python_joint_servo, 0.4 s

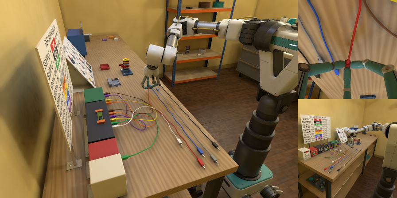R joints 94 59 -106 117 71 -104 97, 512 -421 50, -7 -50 -86, 79 -56 26, 6, tips 0 -11 199, 8 7 199, -6 3 198. Torso joints 316. Base. Camera 836 505 567, -28 -80 -53, -94 33 0
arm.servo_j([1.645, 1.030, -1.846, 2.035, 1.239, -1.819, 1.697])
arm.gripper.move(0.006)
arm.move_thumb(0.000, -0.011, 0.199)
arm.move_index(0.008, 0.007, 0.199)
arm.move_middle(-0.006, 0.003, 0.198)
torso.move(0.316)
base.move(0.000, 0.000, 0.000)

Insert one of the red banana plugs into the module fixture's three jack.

arm.servo_j([1.717, 0.938, -1.854, 2.138, 1.187, -1.857, 1.545])
arm.gripper.move(0.000)
arm.move_thumb(0.000, -0.003, 0.196)
arm.move_index(-0.002, -0.006, 0.193)
arm.move_middle(-0.003, 0.002, 0.197)
